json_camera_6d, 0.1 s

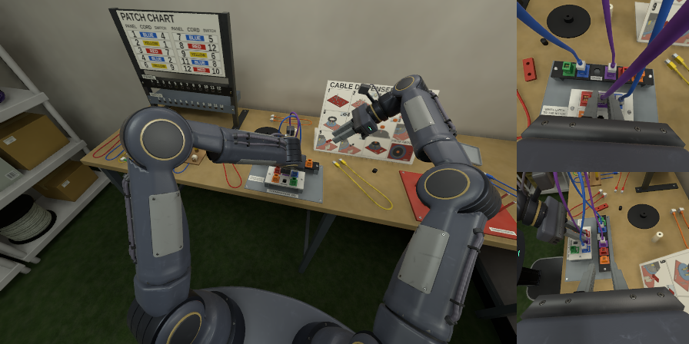R 273 -125 669, -63 41 66, 23 -71 66, 28. L 110 -27 726, 14 11 98, 97 18 -16, 16. Base. Camera 594, 0 -68 -73
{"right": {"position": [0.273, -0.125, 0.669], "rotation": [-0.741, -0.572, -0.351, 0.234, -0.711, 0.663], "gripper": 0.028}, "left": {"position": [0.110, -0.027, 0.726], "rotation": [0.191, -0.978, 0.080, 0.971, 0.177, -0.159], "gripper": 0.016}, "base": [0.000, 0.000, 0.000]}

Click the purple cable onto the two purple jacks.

{"right": {"position": [0.273, -0.124, 0.669], "rotation": [-0.741, -0.572, -0.351, 0.235, -0.711, 0.663], "gripper": 0.028}, "left": {"position": [0.110, -0.021, 0.734], "rotation": [0.192, -0.977, 0.097, 0.971, 0.175, -0.161], "gripper": 0.000}, "base": [0.000, 0.000, 0.000]}
